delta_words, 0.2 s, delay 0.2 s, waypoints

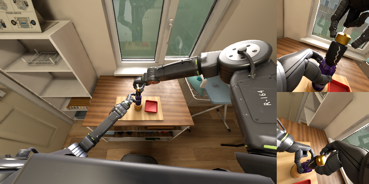R 2 496 408, 2 100 -1, -69 2 72, 36, tips 13 15 105, 20 64 106, 5 63 105, -8 34 52, -19 34 47. L -6 600 410, 79 50 35, 40 0 -92, 41, tips 13 -11 105, 20 -64 106, 5 -64 105, -8 -36 47, -18 -35 43. Base. Head 5 52. Camera 762, 0 79 61, 100 0 0

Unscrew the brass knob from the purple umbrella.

R right 1 up 1 away 2 tipaway 2 cw 48 open 1t500500500i500499500m500500500r500500502l501500502 L right 1 tipaway 0 close 15t504471493i499515496m500513496r500501501l500500500 B500499500
